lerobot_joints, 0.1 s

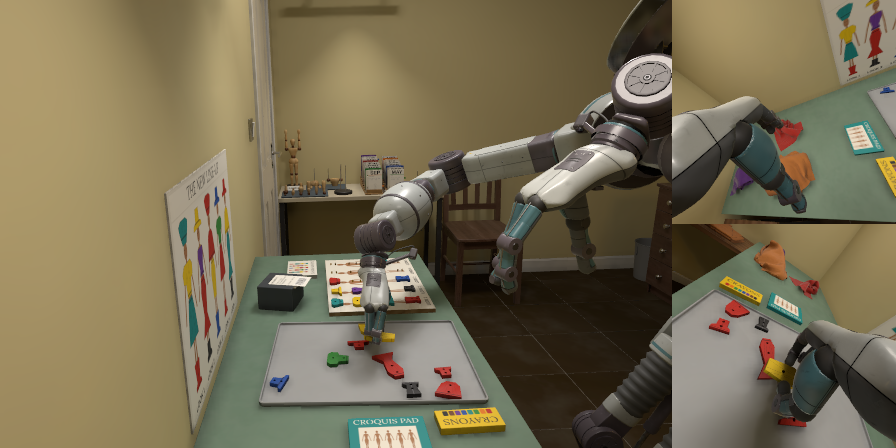R joints 95 44 -91 99 93 -42 -32, 681 -57 50, 1 4 -100, 21 98 4, 16, tips 25 33 133, 26 84 135, 9 55 79. L joints 105 94 -59 141 71 -86 66, 498 416 402, 2 1 -100, -94 -35 -3, 119, tips 22 14 152, 30 -130 154, 6 -130 154. Torso joints 458. Base. Camera 783 1053 645, -1 -96 -26, -100 1 -2
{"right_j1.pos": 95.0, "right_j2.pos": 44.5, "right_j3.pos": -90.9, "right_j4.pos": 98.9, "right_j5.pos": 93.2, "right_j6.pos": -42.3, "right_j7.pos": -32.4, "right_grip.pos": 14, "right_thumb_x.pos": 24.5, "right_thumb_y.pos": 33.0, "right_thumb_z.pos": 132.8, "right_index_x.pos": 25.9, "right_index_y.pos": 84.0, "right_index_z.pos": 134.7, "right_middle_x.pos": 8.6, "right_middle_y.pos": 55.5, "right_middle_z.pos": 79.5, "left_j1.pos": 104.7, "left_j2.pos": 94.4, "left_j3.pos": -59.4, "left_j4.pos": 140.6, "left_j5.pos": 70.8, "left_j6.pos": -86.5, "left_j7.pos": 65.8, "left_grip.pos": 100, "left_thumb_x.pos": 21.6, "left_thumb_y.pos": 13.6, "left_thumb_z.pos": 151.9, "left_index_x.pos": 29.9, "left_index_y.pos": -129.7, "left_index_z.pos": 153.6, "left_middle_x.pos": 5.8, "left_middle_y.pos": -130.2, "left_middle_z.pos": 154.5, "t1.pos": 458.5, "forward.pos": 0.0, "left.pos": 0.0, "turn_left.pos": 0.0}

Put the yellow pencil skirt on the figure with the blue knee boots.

{"right_j1.pos": 93.7, "right_j2.pos": 49.3, "right_j3.pos": -89.1, "right_j4.pos": 98.5, "right_j5.pos": 99.0, "right_j6.pos": -45.1, "right_j7.pos": -41.4, "right_grip.pos": 1, "right_thumb_x.pos": 24.8, "right_thumb_y.pos": 37.4, "right_thumb_z.pos": 131.7, "right_index_x.pos": 26.2, "right_index_y.pos": 79.7, "right_index_z.pos": 133.6, "right_middle_x.pos": 8.6, "right_middle_y.pos": 55.4, "right_middle_z.pos": 78.8, "left_j1.pos": 104.5, "left_j2.pos": 94.3, "left_j3.pos": -59.5, "left_j4.pos": 140.6, "left_j5.pos": 70.6, "left_j6.pos": -86.5, "left_j7.pos": 65.9, "left_grip.pos": 100, "left_thumb_x.pos": 21.6, "left_thumb_y.pos": 13.6, "left_thumb_z.pos": 151.9, "left_index_x.pos": 29.9, "left_index_y.pos": -129.7, "left_index_z.pos": 153.6, "left_middle_x.pos": 5.8, "left_middle_y.pos": -130.2, "left_middle_z.pos": 154.5, "t1.pos": 459.7, "forward.pos": -0.1, "left.pos": 0.0, "turn_left.pos": 0.0}
